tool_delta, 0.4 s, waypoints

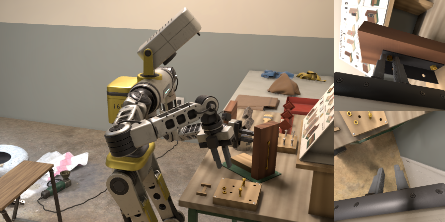R 184 614 1213, 30 95 -7, 85 -30 -43, 24. L 370 681 1583, 87 1 -48, -2 100 -2, 18. Base. Camera 1667, 0 33 94, 100 0 0

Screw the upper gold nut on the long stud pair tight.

R500500500500501500500 L498500503476501451500 B500500500
